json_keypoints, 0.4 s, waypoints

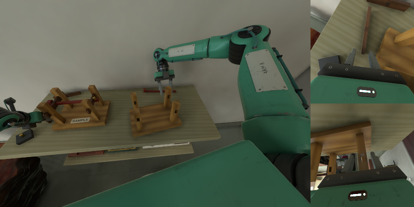R 556 -226 131, -64 2 -77, -4 -100 0, 52. L 631 489 41, 54 5 -84, 9 -100 0, 40. Base. Camera 131 -22 546, 64 -20 -74, -30 -96 0
{"right": {"points": [632.7, -228.7, 223.0, 557.0, -189.8, 131.0, 554.2, -261.9, 131.1]}, "left": {"points": [565.7, 482.6, 141.2, 633.7, 458.8, 40.7, 628.4, 518.6, 40.9]}, "base": [0.0, 0.0, 0.000]}

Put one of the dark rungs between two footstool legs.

{"right": {"points": [616.2, -213.2, 303.3, 540.8, -174.4, 211.0, 538.1, -246.4, 211.1]}, "left": {"points": [566.7, 483.5, 119.9, 633.8, 458.8, 18.9, 628.4, 518.6, 18.6]}, "base": [0.0, -0.1, 0.000]}
